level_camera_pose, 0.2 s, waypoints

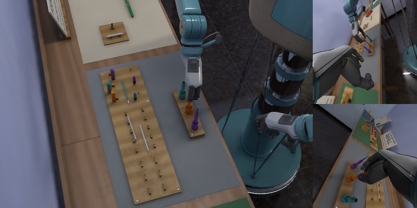R 121 972 724, 0 100 1, -4 1 -100, 16, tips 15 31 124, 21 62 125, 4 63 125. L 321 891 507, 0 100 0, 78 0 -62, 29, tips 16 -17 107, 16 -77 108, 6 -44 75. Base. Camera 1097, 0 82 57, 100 0 0
R530743431500600501496501400016t500500500i500500500m500500500 L580723377500600500578500438029t500500500i500500500m500500500 B500500500

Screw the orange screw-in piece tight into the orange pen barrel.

R529743431500600500562500421016t501500500i500499501m500499500 Lt500501500m500500499
